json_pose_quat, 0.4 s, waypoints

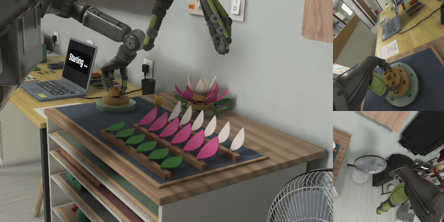R 422 -379 386, 0 -1 -100, 100 0 0, 96, tips 15 -12 123, 21 106 124, 4 106 125, -13 107 122, -28 104 102. L 286 516 78, -1 0 -100, 73 -69 -1, 50, tips 15 -11 125, 24 -76 126, 6 -76 125, -10 -43 56, -22 -42 51. Base. Camera 334 -1086 493, 9 95 -29, 100 -8 4
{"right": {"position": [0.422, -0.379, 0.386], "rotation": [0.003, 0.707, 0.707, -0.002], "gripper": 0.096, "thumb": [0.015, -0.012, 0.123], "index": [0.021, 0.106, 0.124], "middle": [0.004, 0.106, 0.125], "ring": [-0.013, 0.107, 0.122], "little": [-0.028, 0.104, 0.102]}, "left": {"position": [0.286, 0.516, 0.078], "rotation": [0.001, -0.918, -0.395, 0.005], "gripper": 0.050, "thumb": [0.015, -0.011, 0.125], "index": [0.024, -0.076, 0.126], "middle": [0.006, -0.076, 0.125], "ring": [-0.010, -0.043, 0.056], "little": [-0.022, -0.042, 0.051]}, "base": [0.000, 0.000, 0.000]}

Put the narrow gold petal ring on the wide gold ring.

{"left": {"position": [0.286, 0.515, 0.077], "rotation": [0.001, -0.919, -0.395, 0.004], "gripper": 0.055, "thumb": [0.015, -0.008, 0.125], "index": [0.024, -0.079, 0.126], "middle": [0.006, -0.080, 0.125], "ring": [-0.011, -0.042, 0.056], "little": [-0.022, -0.041, 0.051]}}
